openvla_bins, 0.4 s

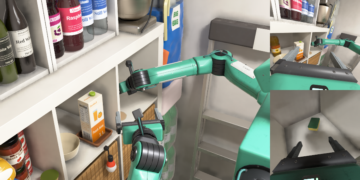R -72 -5 1569, -47 20 86, 79 -34 51, 96. L 7 76 1002, -13 -45 88, 99 -8 10, 110. Camera 914, -2 -85 -52

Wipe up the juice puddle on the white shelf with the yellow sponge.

83 110 185 126 136 135 223 128 128 128 128 128 128 255
